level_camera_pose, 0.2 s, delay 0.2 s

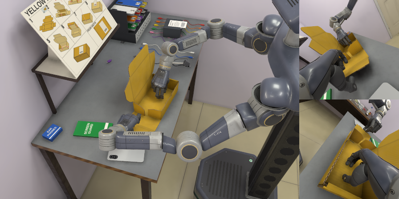R 49 988 976, 0 100 0, -43 1 -90, 30, tips 16 22 124, 23 66 125, 6 68 125, -10 41 65, -22 39 59. L -80 969 740, 17 92 36, -39 40 -83, 29, tips 17 -15 107, 16 -75 108, 7 -44 74, -10 -40 66, -21 -39 60. Base. Camera 1005, -1 73 69, 100 2 0
R512747494500600500457501410030t500500500i500500500m500500500r500500500l500500500 L480742435517592536461540417029t500500500i500500500m500500500r500500500l500500500 B500500500

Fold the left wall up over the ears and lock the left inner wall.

R512750494500600500457500410029t500502500i500502501m500501501 L479749433512596527460529413026t499498500
